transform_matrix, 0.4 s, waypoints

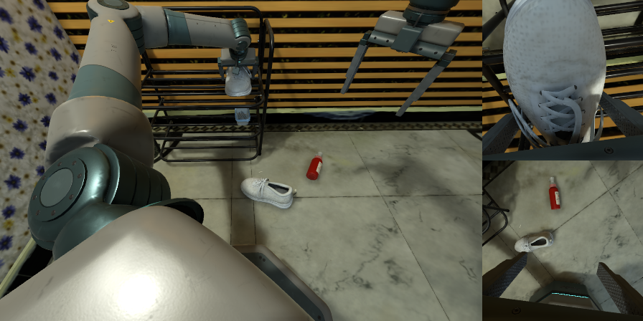R 639 107 607, 0 0 -100, 0 -100 0, 128. L 701 650 449, 39 42 -82, -73 68 0, 128. Camera 108 55 877, 45 43 -78, 70 -72 0
right matrix: 1.000 0.001 -0.002 0.639 0.001 -1.000 -0.002 0.107 -0.002 0.002 -1.000 0.607; gripper: 0.128
left matrix: -0.559 -0.731 0.392 0.701 -0.600 0.683 0.417 0.650 -0.572 -0.002 -0.820 0.449; gripper: 0.128

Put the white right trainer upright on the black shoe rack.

right matrix: 1.000 0.001 -0.001 0.639 0.001 -1.000 -0.001 0.107 -0.001 0.001 -1.000 0.607
left matrix: -0.558 -0.731 0.393 0.643 -0.600 0.682 0.418 0.589 -0.573 -0.003 -0.819 0.503
